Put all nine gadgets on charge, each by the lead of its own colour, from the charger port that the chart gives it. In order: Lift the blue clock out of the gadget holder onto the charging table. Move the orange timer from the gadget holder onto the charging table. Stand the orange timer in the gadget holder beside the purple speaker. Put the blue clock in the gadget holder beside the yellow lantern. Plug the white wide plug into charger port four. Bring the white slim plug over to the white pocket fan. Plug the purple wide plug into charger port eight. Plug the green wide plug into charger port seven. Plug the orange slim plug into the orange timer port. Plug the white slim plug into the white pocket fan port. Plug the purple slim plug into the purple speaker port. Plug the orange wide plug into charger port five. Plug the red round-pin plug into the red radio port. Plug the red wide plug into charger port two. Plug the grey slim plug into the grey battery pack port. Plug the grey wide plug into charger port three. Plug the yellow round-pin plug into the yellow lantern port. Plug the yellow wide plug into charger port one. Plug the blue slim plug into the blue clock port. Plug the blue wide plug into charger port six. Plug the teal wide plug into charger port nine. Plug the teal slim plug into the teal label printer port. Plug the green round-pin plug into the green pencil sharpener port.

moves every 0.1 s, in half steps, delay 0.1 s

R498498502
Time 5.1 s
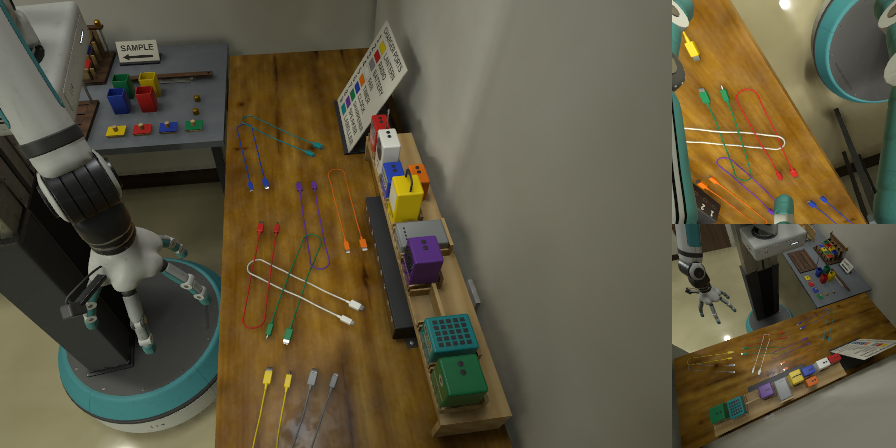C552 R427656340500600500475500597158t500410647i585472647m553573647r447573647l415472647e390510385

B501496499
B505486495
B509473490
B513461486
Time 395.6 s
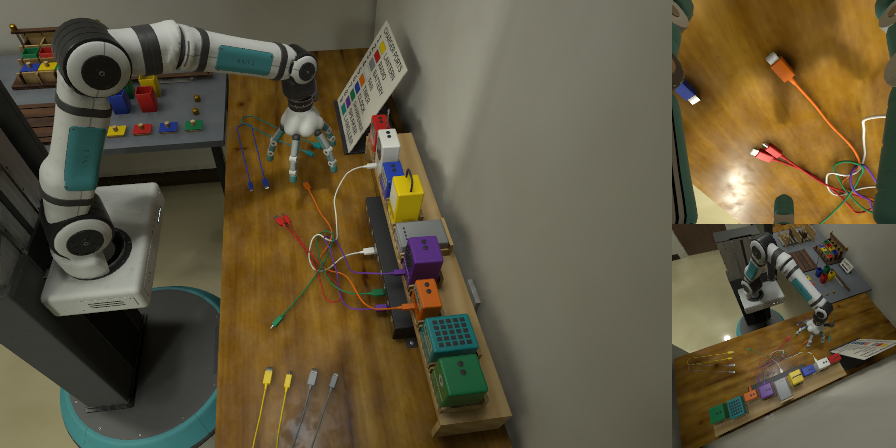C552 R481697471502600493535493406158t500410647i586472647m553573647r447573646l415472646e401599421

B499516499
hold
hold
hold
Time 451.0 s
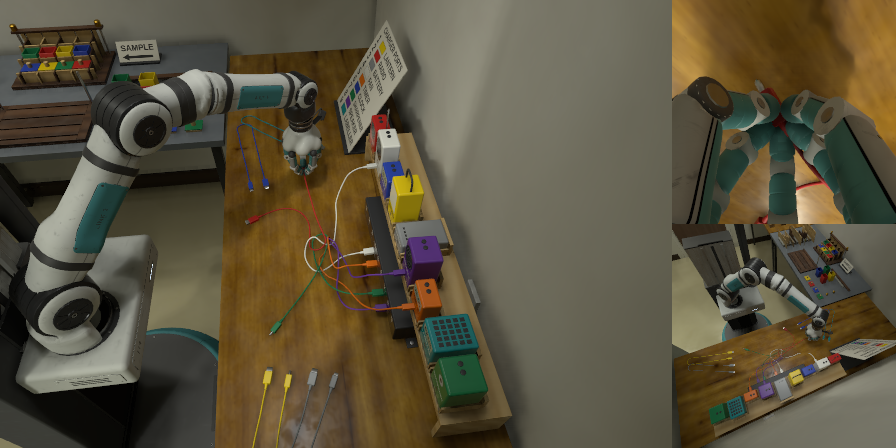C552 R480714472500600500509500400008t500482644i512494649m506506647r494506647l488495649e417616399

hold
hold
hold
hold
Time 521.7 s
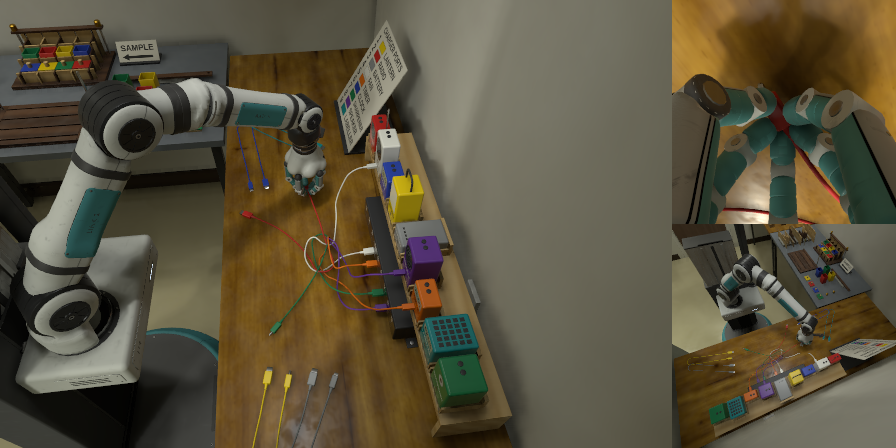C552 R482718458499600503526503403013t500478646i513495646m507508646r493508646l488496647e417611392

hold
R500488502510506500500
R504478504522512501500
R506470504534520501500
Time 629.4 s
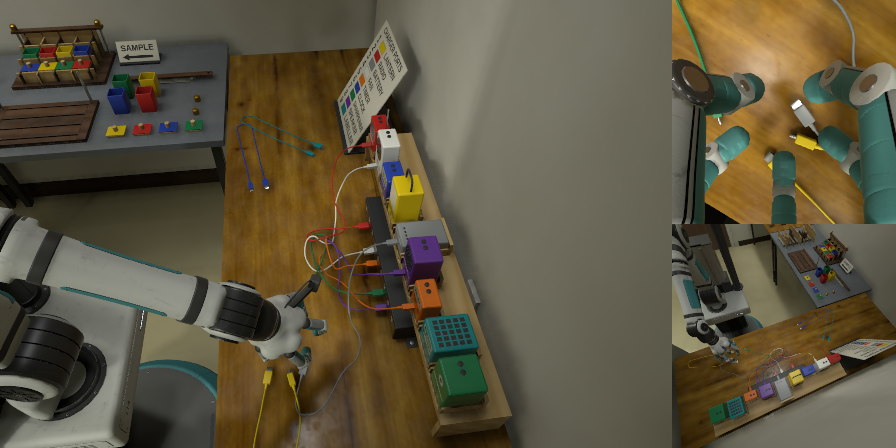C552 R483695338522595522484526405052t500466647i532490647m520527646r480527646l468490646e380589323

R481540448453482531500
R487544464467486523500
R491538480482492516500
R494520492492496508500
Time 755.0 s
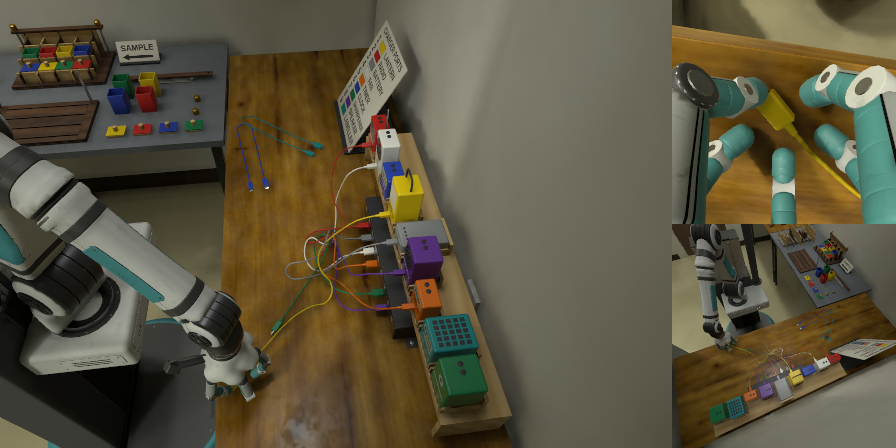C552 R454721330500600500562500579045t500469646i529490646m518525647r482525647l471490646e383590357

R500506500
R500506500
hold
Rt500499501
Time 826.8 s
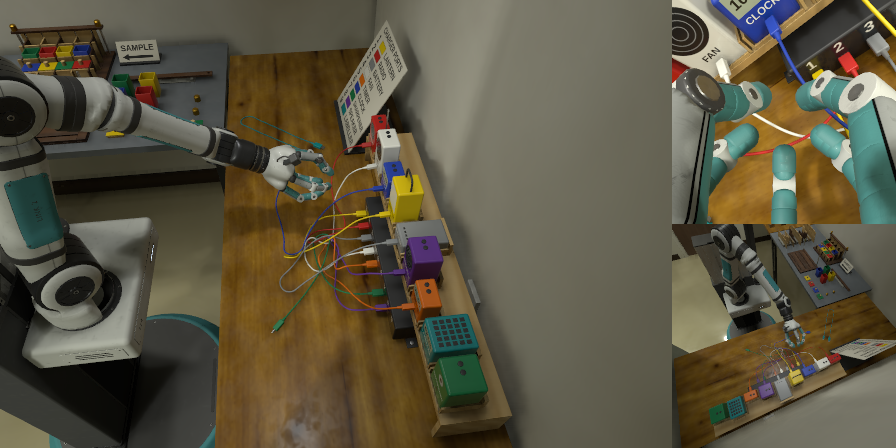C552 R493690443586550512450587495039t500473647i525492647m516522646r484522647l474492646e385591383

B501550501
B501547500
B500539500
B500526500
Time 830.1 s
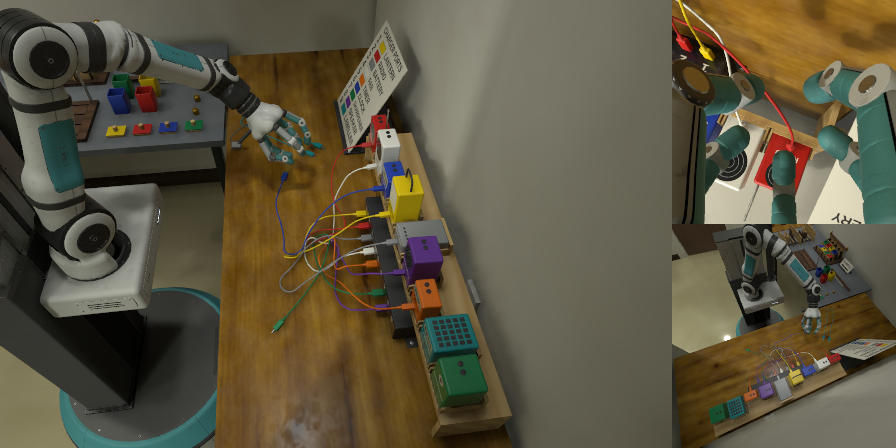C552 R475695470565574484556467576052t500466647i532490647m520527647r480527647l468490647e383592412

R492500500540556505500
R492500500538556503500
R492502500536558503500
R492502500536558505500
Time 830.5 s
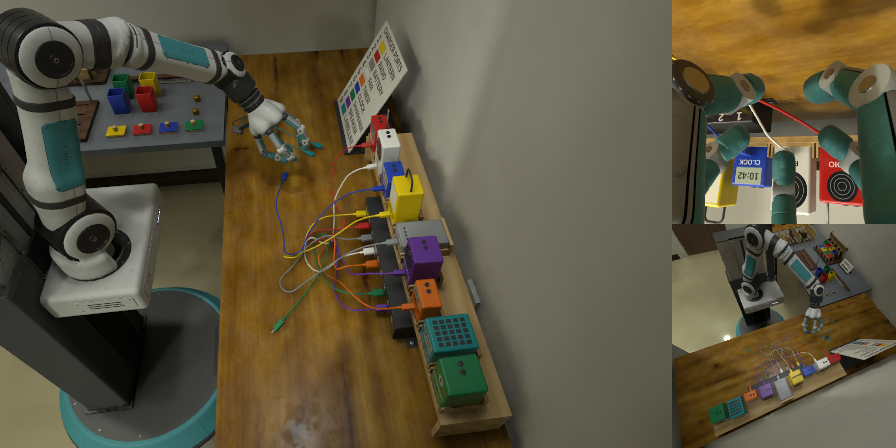C552 R474695470555581480582453533052t500466647i532490647m520527647r480527647l468490647e385593413

R492504500536560505500
R494504498534560505500
R494504500532560505500
R492504500530562507500
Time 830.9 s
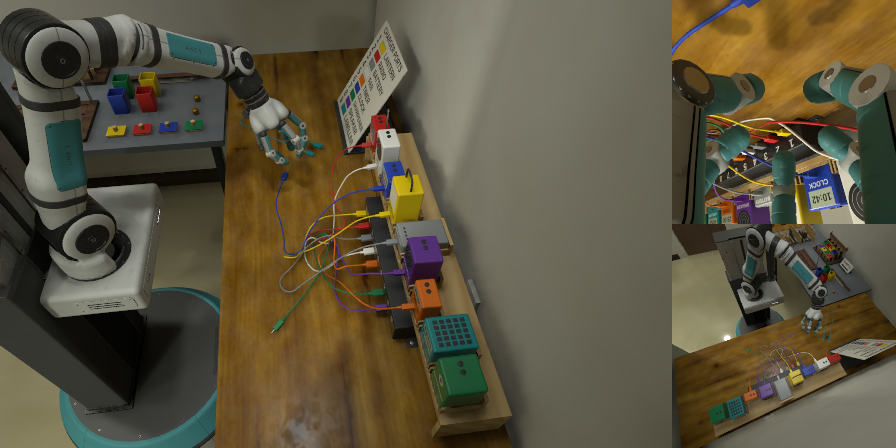C552 R472697470543588480587454481052t500466647i532490647m520527647r480527647l468490647e387594414

R492504498528562507500
R494504500526564507500
R494504500526564509500
R494506500524564509500
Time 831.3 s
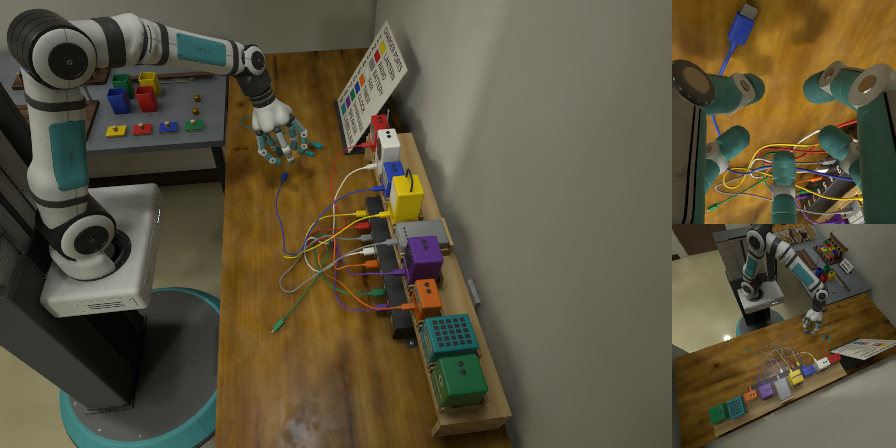C552 R470698471529594482567467434052t500466647i532490647m520527647r480527647l468490647e390595415

R494508498522564511500
R492508498520564510500
R492508498518566512500
R492510498516566514500
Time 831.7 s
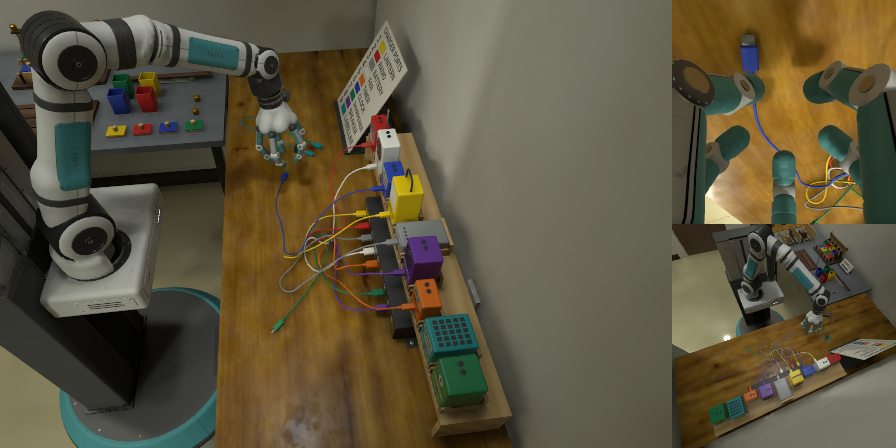C552 R468700471513598487529483406052t500466647i532490647m520527647r480527647l468490647e393596416

R494514500514562514500
R490518500510546510500
R488522500506528506500
R492514498502512502500
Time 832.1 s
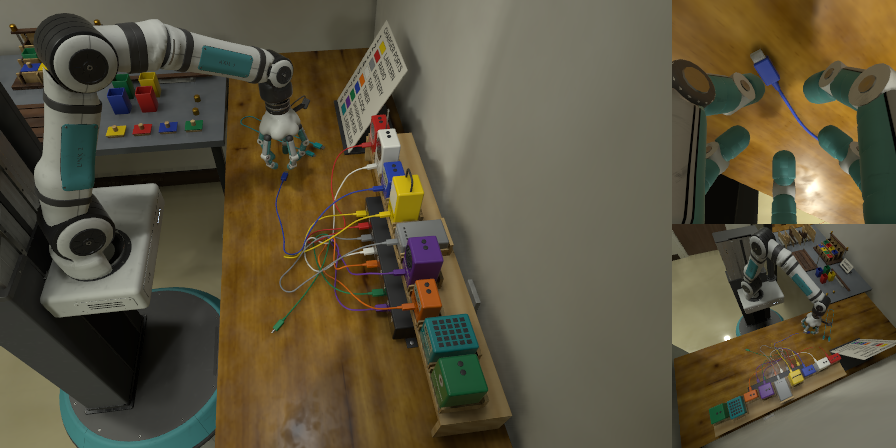C552 R466704472500600493490493401052t500466647i532490647m520527647r480527647l468490647e397597416

R496504498
R498498498500500500500
hold
R498502498502502500500t500502500i498501500m499498500r501498500l503501500
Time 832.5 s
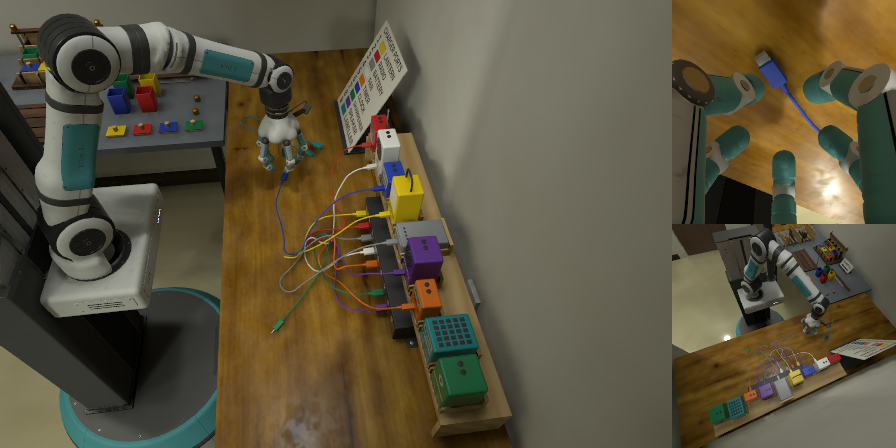C552 R466706472499600493486493401052t500466647i532490647m520527647r480527647l468490647e397597417

R496522496508506498500t500503499i495501498m497496498r503496498l505501498
R494542492514510498500t500510496i485505494m491488494r509488494l515504494
R496544492510508498500t500501499i498501499m499499499r501498499l503501499
R498538496t500506498i492503497m495493497r505493497l509503497
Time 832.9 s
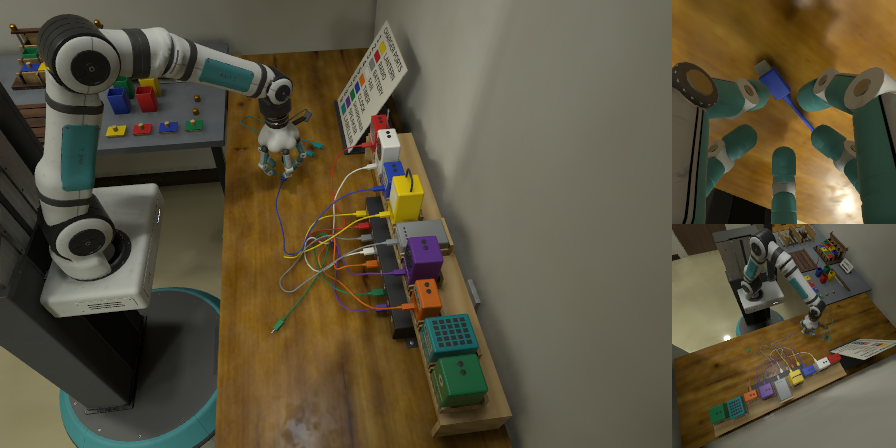C552 R465713471500600500481500402035t500473644i523493644m514520643r486520643l477492644e398597416

R496530498t500496502i507498503m504505503r496505503l493498503
R498522498t500497502
R498512498r496506503
R498510498l497499501
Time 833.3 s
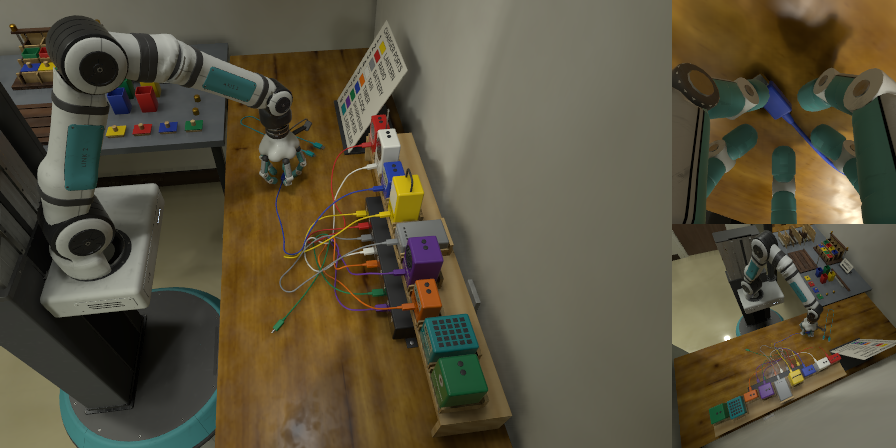C552 R465719471500600500481500402044t500469646i529491646m518524646r483524646l472491646e400598418

R498508498
R498508498
R498508498
R498510498
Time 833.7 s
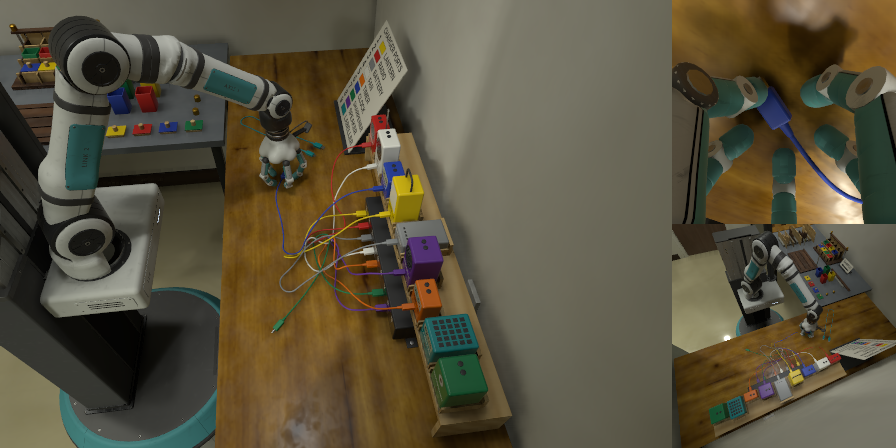C552 R465720471500600500481500402045t500469646i530491646m518525646r482525647l471491647e400599418

R498510496
hold
hold
Rt500498501i497501500m498498500r502497500l503501500
R498508494500500500500i496501500m498497500r503496500l505502500
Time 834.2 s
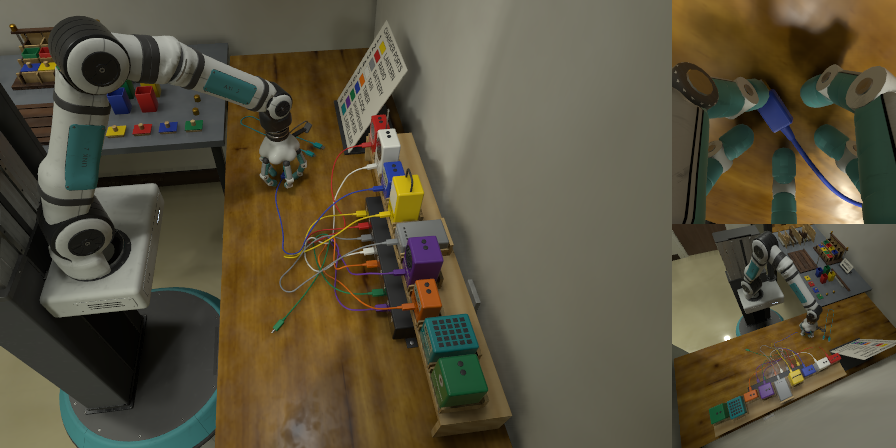C552 R465720471500600501481501402045t500470646i530491646m518525646r482525647l471491647e400599418

Ri495501500m497497500r503496500
Ri495501500m498497500r503496500l505502500
Rt500498501i495501500m498497500r503496500l505501500
Ri495502500m498497500r503496500l505501500
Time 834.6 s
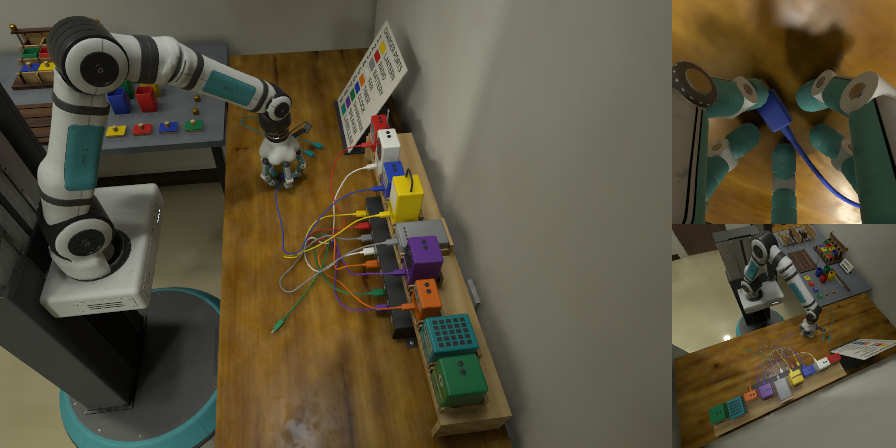C552 R465720471501600503481503402038t500469646i524492647m515521646r486520647l477493647e400599418

Ri495502500m497497500r503496500l505502500
R498508496i495502500m497497500r503496500l505502500
R498508496500500502500t500498501i495502500m497496500r503495500l505502500
Ri495502500m498496500r503495500l506502500
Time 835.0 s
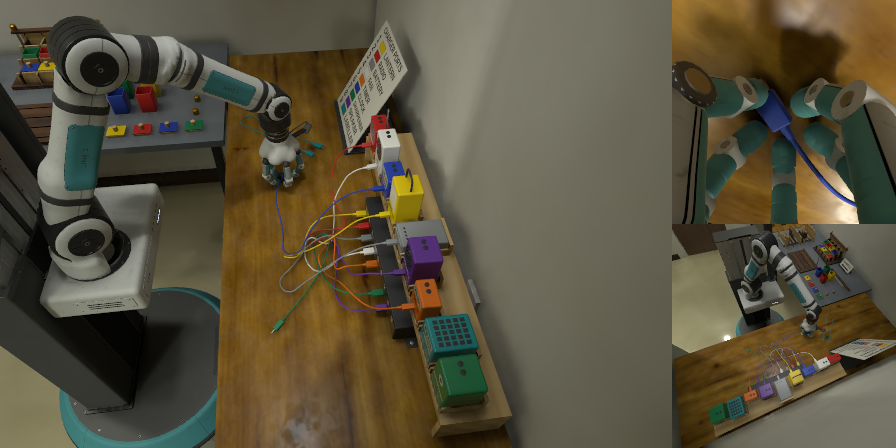C552 R465720471501600503481503402032t500469645i519494647m512518646r489516647l482494647e400599418

Ri495502500m498496500r503495500
Ri496501500m497496500
Ri499500499m497496500l501500499
Rt500501500i497501498m499499499r502498499l504501498
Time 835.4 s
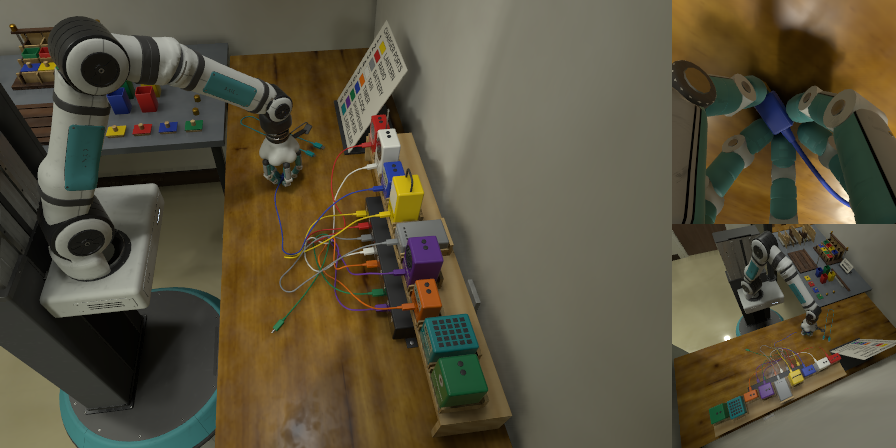C552 R465721471500600503481503402026t500468646i515496647m510513647r492511647l485496648e400599418

Ri496501498r502498498
Rm500500499
R498504496t500502500i495501498m499499499r502498498l505501498
R498500496i494501497m499498499r502497498l506501497
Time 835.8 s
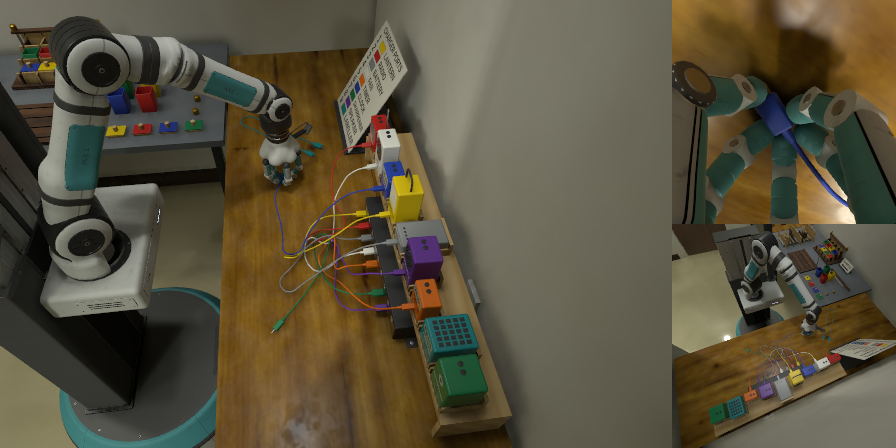C552 R465721471500600503481503402023t500468646i515496647m509512645r493510646l486496647e400599418

R498494496t500502499
R498492496m499498499l506501497
R498490496t500502499
R498488496500500498500
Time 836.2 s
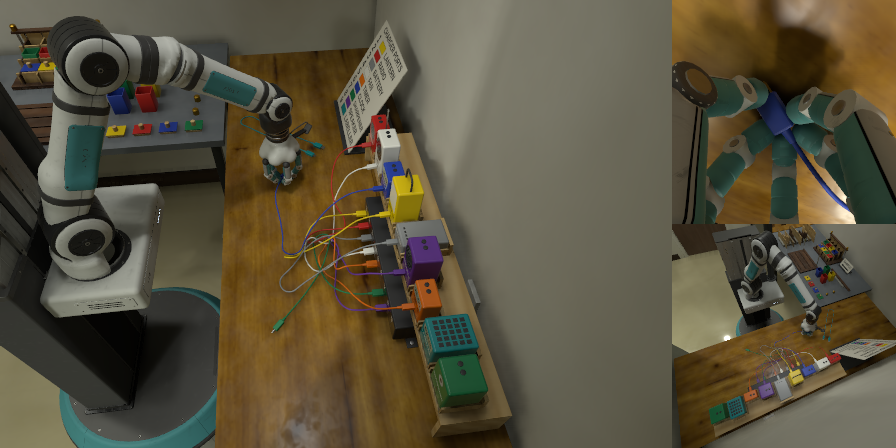C552 R465720471500600502481502402021t500469646i515496647m508511645r494509645l486496647e400598417

R498488494r502497499
R496488492
R498488492
R498492494
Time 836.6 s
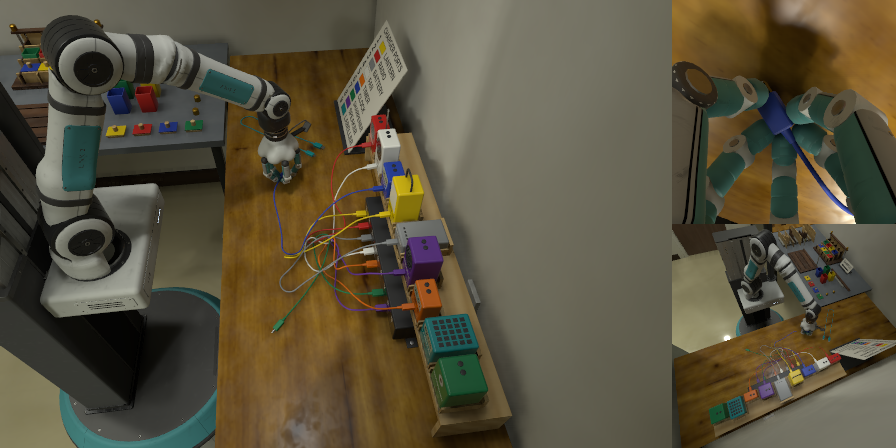C552 R465718469501600503481503402021t500470646i515496647m508511645r494509646l486496647e398597416

hold
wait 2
R498496500t500504499i491502496m497497498r503495497l509503496
R498494498i490502495m497496498r504494496l510503495
R500494498
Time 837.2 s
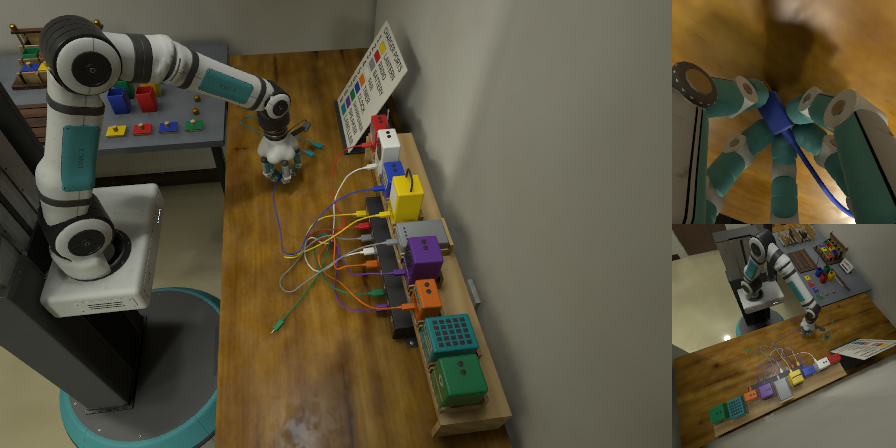C552 R465717469501600502481503402018t500472645i515496647m508510644r494508645l487496647e398597415

R500496498t500503499i489503495m497497498l510503495
hold
R498496498m497497498
Rr504495497
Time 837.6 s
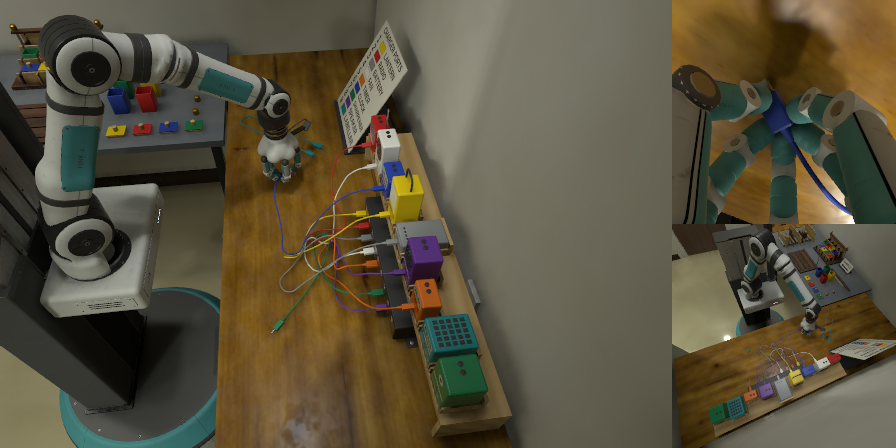C552 R465717469501600502481503402016t500474644i515496647m507509644r494508645l487496647e398597415

hold
hold
Rt500499501i491502496m498499500r503496498l508503496
R498496498i492502497m499500500r502497499l507502497
R498494498t500498501r502498499
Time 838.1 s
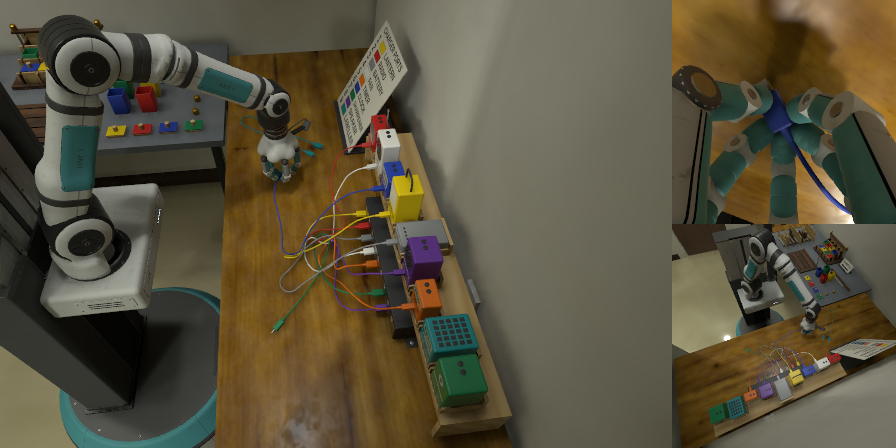C552 R465716469501600502481503402016t500473645i515496648m507509645r494508646l487496647e398597415

Rm499500500
R500496500i493502497
Rm499500500l506502497
Ri493501497r502498499
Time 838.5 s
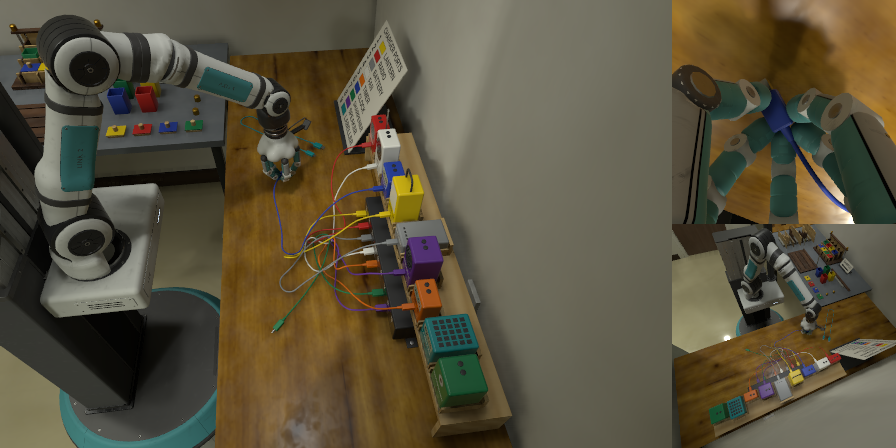C552 R465716469501600502481503402018t500472645i515496648m508510645r494508646l487495648e398597415

hold
Rt500501500i491502496m498499499r503496498l508503496
R498496498t500504499i487503493m495495497r506493495l512504494
R498494498t500505498i485504491m494493495r507491493l514505492
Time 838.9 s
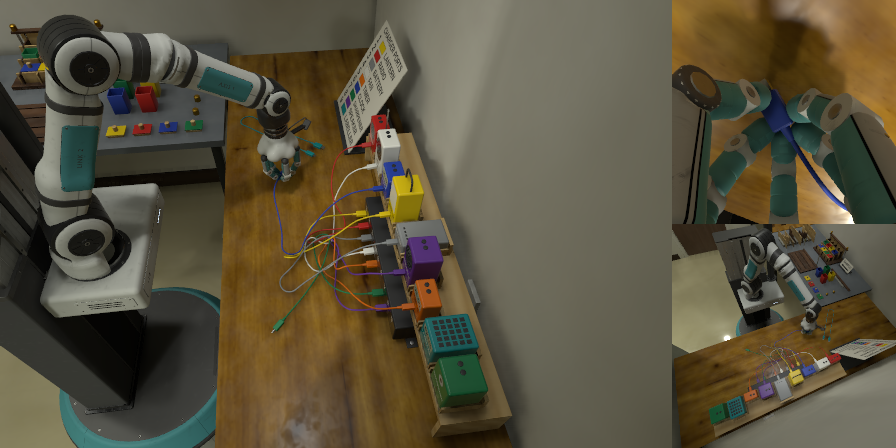C552 R465716469501600502481503402016t500473645i515496648m508509645r494508646l487496648e397597415

R498494498t500505498l514505492
Ri485504492m495494496l515505492
R498496498
hold
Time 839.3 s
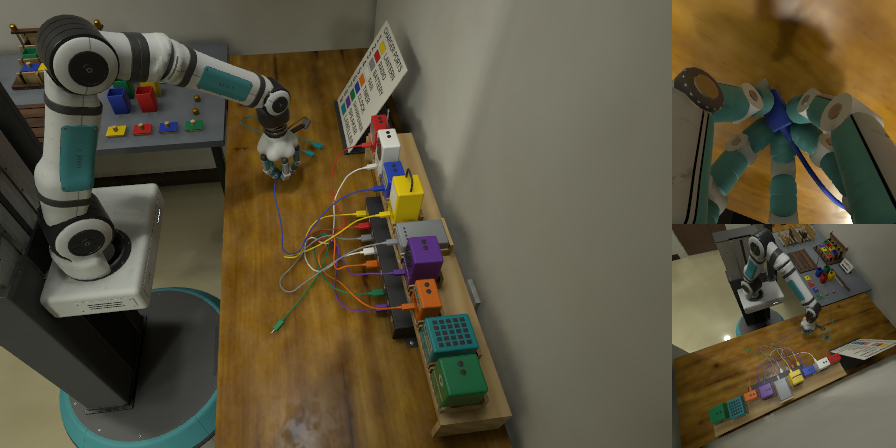C552 R465715469501600502481503402013t500475645i514496648m506508644r495507645l488496648e397597415

hold
Rr506492495
R500496496t500504499i484504491m495494496r507492494
R504480486506504498500i483505491r507491494l516505491
R511462472512510494500t500505498m494494495
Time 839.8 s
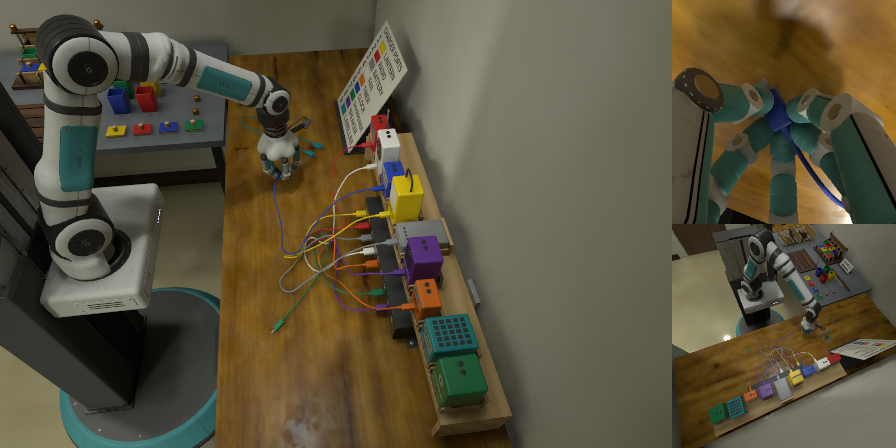C552 R465714469501600504480504402013t500475645i514496648m506507644r495506646l488496648e396596413

R515444450518518490500
R518434432522526487500i482505490m494493495r508490493
R516438416524530487500
R512450408524532487500
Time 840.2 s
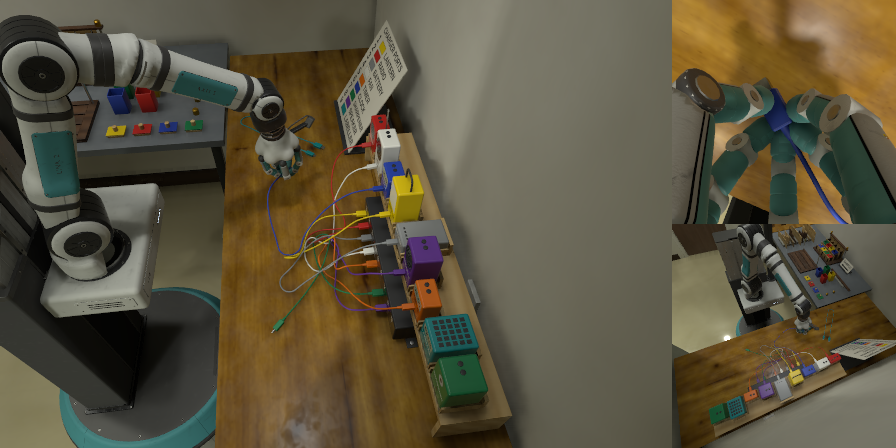C552 R469701455512597519464522409012t500475645i514496649m506507644r495506646l488496648e383591401

R510460402524536487500
R511466400524540485500l517506491
R513474400522540483500
R517480400518542482500
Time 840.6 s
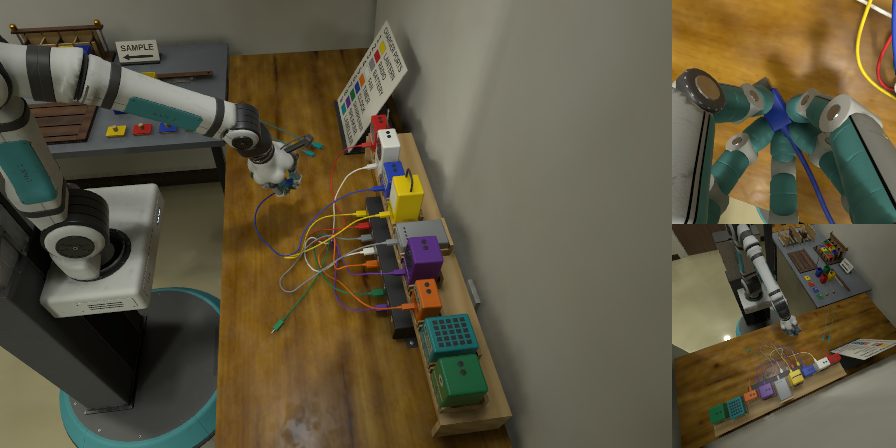C552 R473693434530590531444543429012t500475645i514496649m506507644r495506646l488496648e367589392

R523486399516544482500
R529492401514542482500
R532498403510542484500
R538502405508542486500
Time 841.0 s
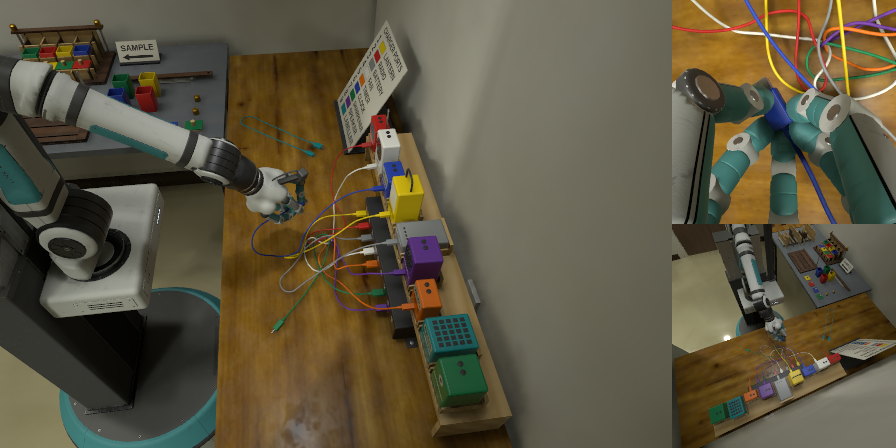C552 R479691413551581528432558455012t500475645i515496649m506507644r495506646l488496649e359590393

R544506407506538488500
R550512413506536492500
R562528432504530496500
R571542450502524500500
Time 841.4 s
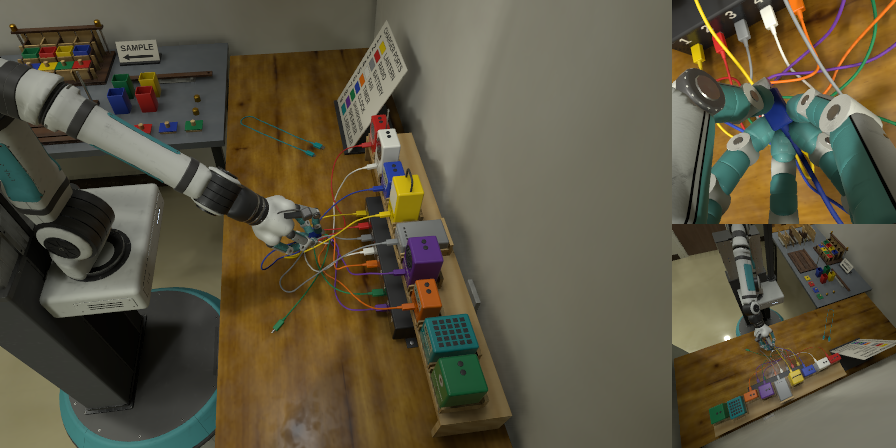C552 R492695393562577516426564479012t500475645i515496649m507507644r495506646l488496649e368589393

R575558462500518502500
R571566472500514504500
R555558479500508504500
R536540485500504502500
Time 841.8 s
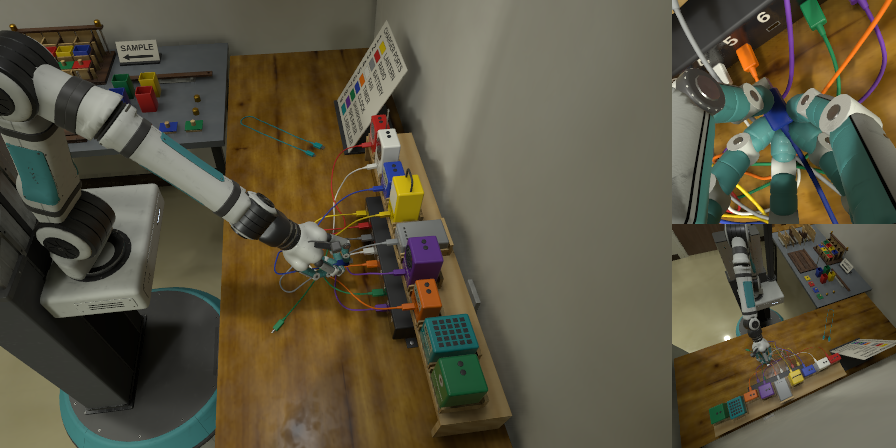C552 R505707387561579511423562486012t500475645i515496649m507507644r495506646l488496649e390592390

R518520492500502500500
R506506500
hold
hold
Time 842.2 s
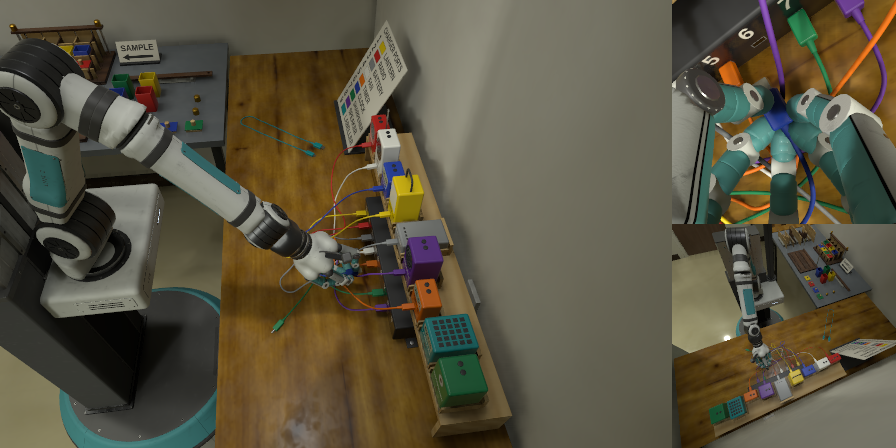C552 R508710386561579510422562487012t500475645i515496649m507507644r495506646l488496649e394593389

hold
hold
R510508500
R522520501500502500500
R526526501
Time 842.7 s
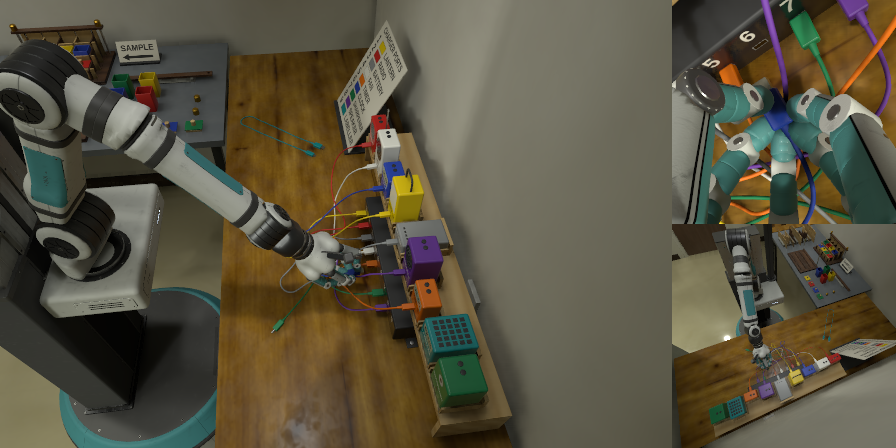C552 R511713386561579510422561488012t500475645i515496649m507507644r495506646l488496649e397594389

R526524501502502500500
R524522501
R524522501
R514512500500502500500
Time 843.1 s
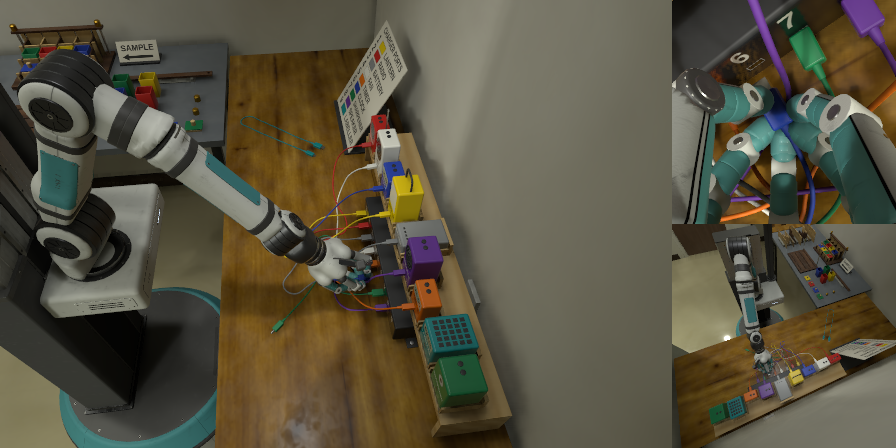C552 R516718387561579510422561489012t500475645i515496649m506507644r495506646l488496649e405597388

R504502500
hold
hold
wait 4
R506502500500498498500
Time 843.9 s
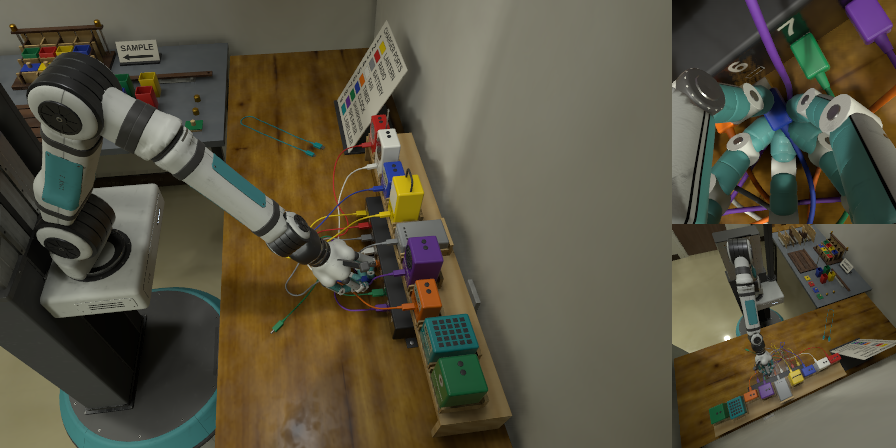C552 R517718387561579509422561489012t500475645i515496649m506507644r495506646l488496649e406597389

R512504500
R510506500
R506504502
R502504502
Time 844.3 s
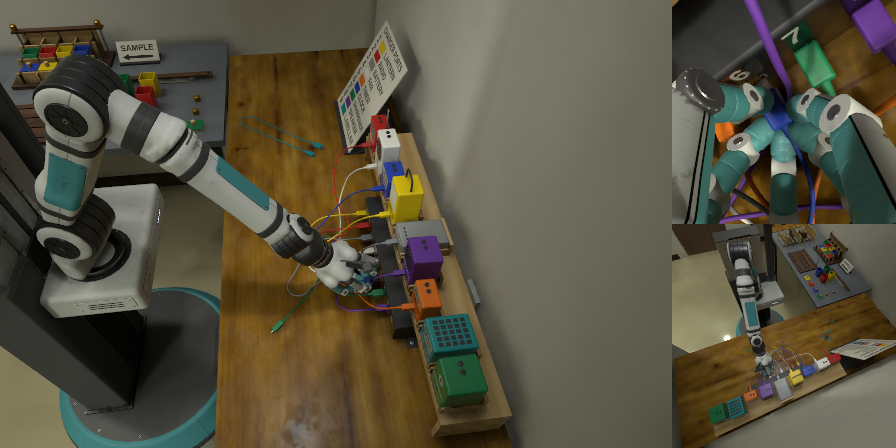C552 R519720387561579510422562489012t500475645i515496649m506506644r495506646l488496649e408599388

R500504502
R500504502t500504499l517506490
R502506502
R502508502
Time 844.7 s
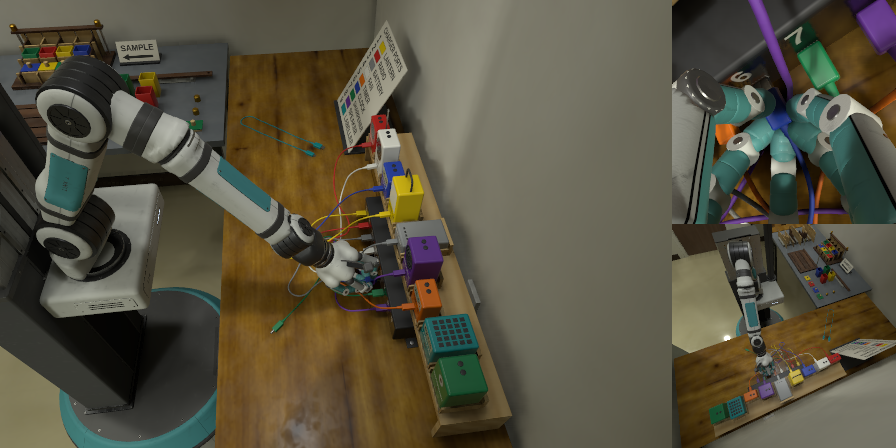C552 R519720387562578510423562489010t500477644i515496649m506506644r495506646l488496649e409599389

hold
hold
R504506502500498502500
hold
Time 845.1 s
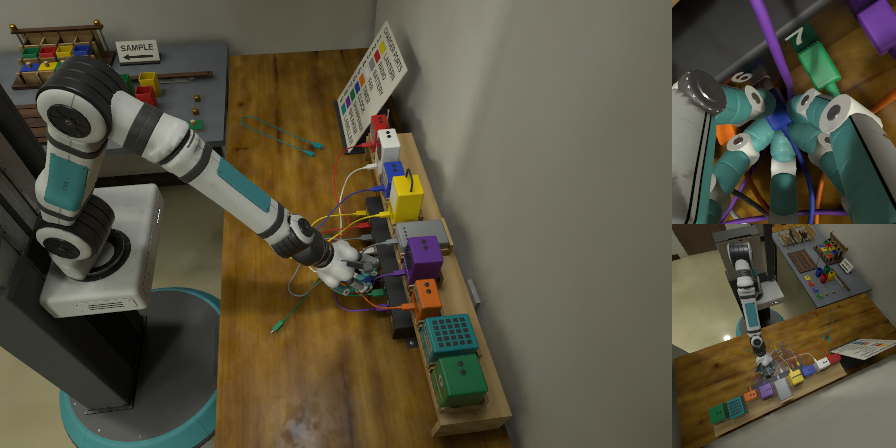C552 R519720388562578510423562488010t500477644i514496649m506506644r495506646l488496649e409599389

R504504500
hold
hold
hold
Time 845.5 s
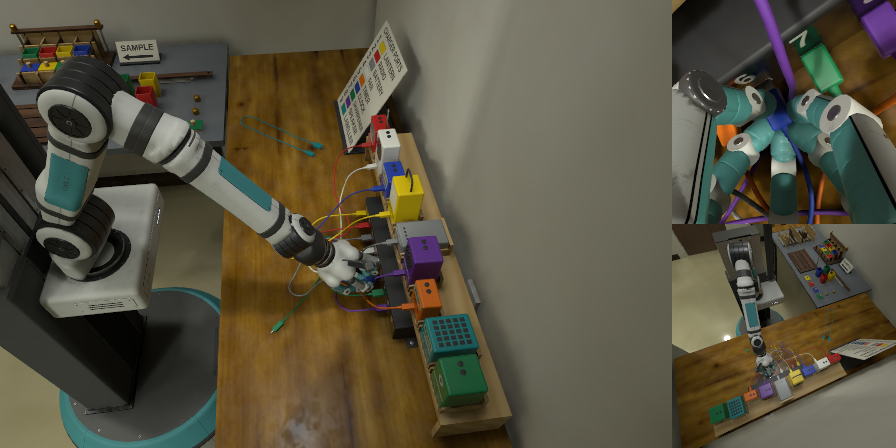C552 R519720388561578510423562488010t500478644i514497649m506507644r495506646l488496649e409599389

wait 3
R504506500
R506504500
hold
R506502500
R508500500
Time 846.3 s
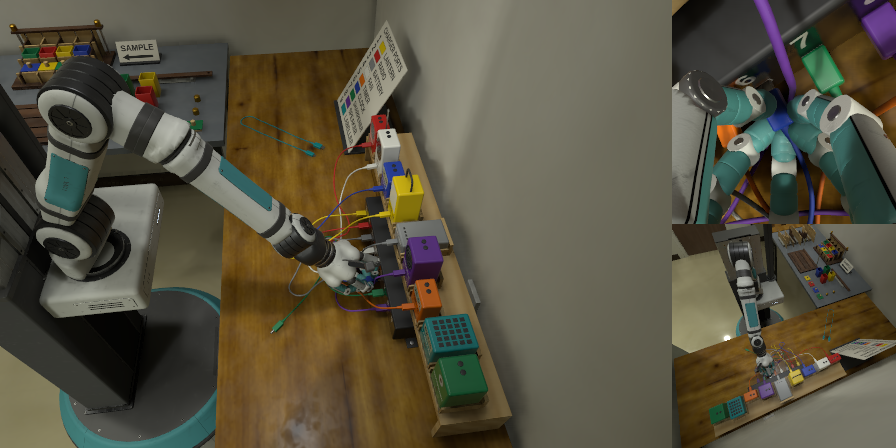C552 R520720388561578510423562488010t500478644i514497648m506507644r495507646l488497649e409599389

R508498500
Rt500503499i481504490
R508496500m494492495
hold
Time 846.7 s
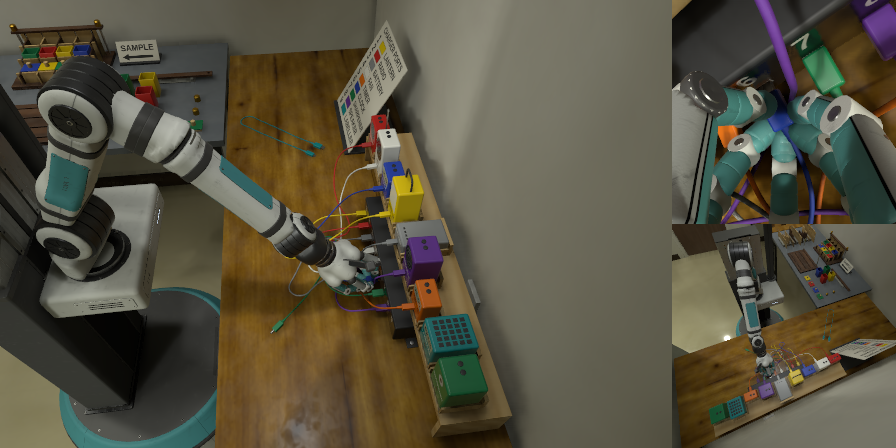C552 R520719388561579510422562488011t500479644i514497649m506508644r495507646l488497649e409599389

Rr508488492l518505490
hold
Rm493491494
Rt500502499
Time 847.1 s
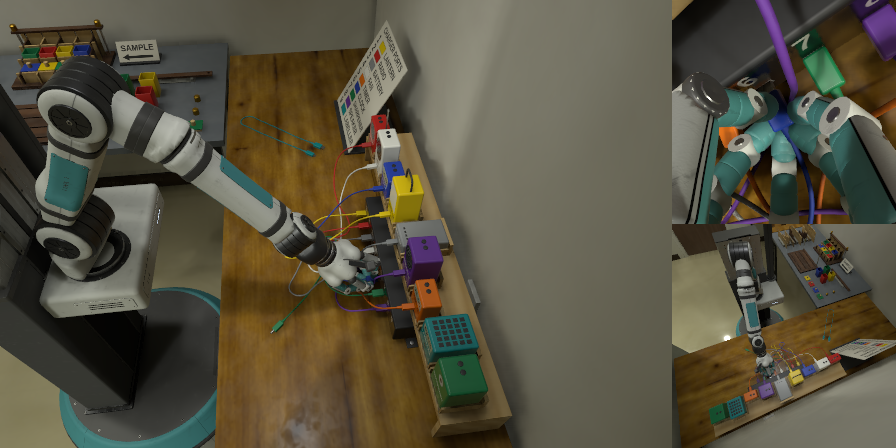C552 R520719388561579510422562488010t500480644i514498649m506508645r495507647l488497649e409599389

R504496500500500500500
R502496500500500504500i481504490r509488492l519505489
R502494500500500506500m494492495
R502494498500500508500
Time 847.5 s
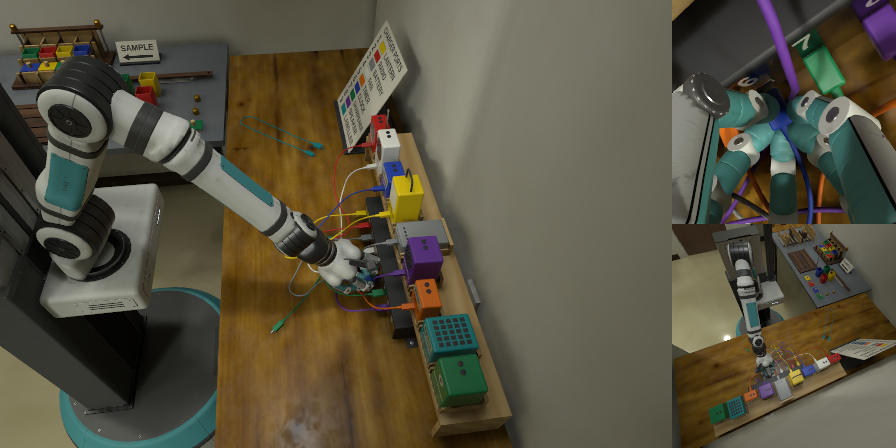C552 R520719388559580510421560488008t500481643i514497649m506507645r495506647l487496649e409599389

R504492498500500508500
R506492498498500508500i480505489
R506494498498500506500
R508494498m493492494
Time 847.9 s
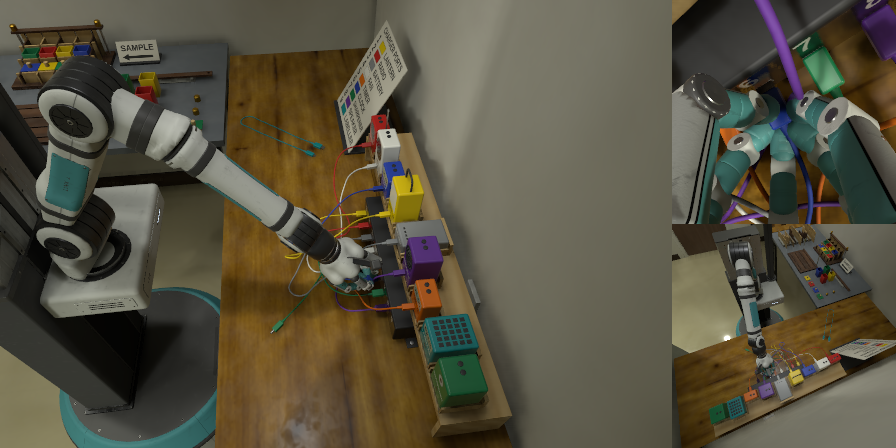C552 R520718388554584509417555487008t500481643i514497649m506506645r495506647l488496649e409599389

R508496500
R510496500
hold
hold
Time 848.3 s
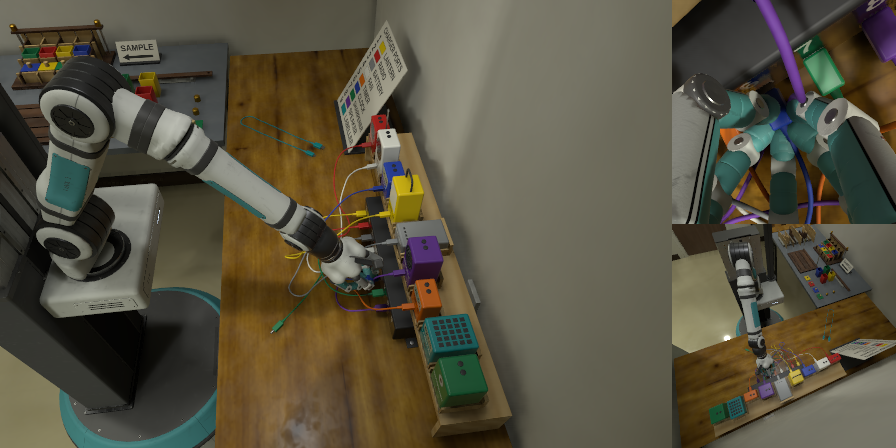C552 R520718388553584509417554487008t500482643i514497649m506507645r495506647l487497649e410599389

R508496500500500494500
R508496500502500490500
R508496500502500486500
R508496500500502486500
